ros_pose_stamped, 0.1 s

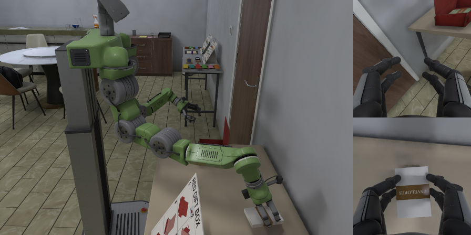R 595 -536 78, 44 -2 -90, -4 -100 0, 52, tips 19 -30 147, 18 37 148, -18 45 148, -18 -43 148. L 515 331 66, 70 -57 -42, -71 -58 -40, 48, tips 18 32 147, 18 -32 146, -18 -31 147, -18 32 146. Base. Camera 171 -1186 773, 13 90 -42, 99 -13 1
right_pose: {position: {x: 0.5947, y: -0.5356, z: 0.0783}, orientation: {x: 0.975, y: -0.019, z: 0.223, w: 0.005}}
right_gripper: {position: 0.0518}
right_thumb: {thumb_x: 0.0185, thumb_y: -0.0303, thumb_z: 0.1465}
right_index: {index_x: 0.0184, index_y: 0.0375, index_z: 0.1479}
right_middle: {middle_x: -0.0184, middle_y: 0.0453, middle_z: 0.1481}
right_ring: {ring_x: -0.0184, ring_y: -0.0426, ring_z: 0.1478}
left_pose: {position: {x: 0.5148, y: 0.3315, z: 0.0662}, orientation: {x: 0.710, y: -0.456, z: 0.533, w: 0.063}}
left_gripper: {position: 0.0482}
left_thumb: {thumb_x: 0.0184, thumb_y: 0.0324, thumb_z: 0.1468}
left_index: {index_x: 0.0184, index_y: -0.0318, index_z: 0.1461}
left_middle: {middle_x: -0.0184, middle_y: -0.0315, middle_z: 0.1468}
left_ring: {ring_x: -0.0184, ring_y: 0.0318, ring_z: 0.1464}
base: {forward: 0.0000, left: 0.0000, turn_left: 0.000}

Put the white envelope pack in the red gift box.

right_pose: {position: {x: 0.5998, y: -0.4961, z: 0.1099}, orientation: {x: 0.969, y: 0.005, z: 0.246, w: -0.010}}
right_gripper: {position: 0.0375}
right_thumb: {thumb_x: 0.0185, thumb_y: -0.0306, thumb_z: 0.1466}
right_index: {index_x: 0.0184, index_y: 0.0294, index_z: 0.1463}
right_middle: {middle_x: -0.0184, middle_y: 0.0212, middle_z: 0.1446}
right_ring: {ring_x: -0.0184, ring_y: -0.0097, ring_z: 0.1413}
left_pose: {position: {x: 0.5146, y: 0.3317, z: 0.0662}, orientation: {x: 0.710, y: -0.455, z: 0.533, w: 0.063}}
left_thumb: {thumb_x: 0.0184, thumb_y: 0.0322, thumb_z: 0.1467}
left_index: {index_x: 0.0184, index_y: -0.0320, index_z: 0.1461}
left_middle: {middle_x: -0.0184, middle_y: -0.0318, middle_z: 0.1469}
left_ring: {ring_x: -0.0184, ring_y: 0.0319, ring_z: 0.1464}
base: {forward: -0.0002, left: 0.0001, turn_left: 0.000}
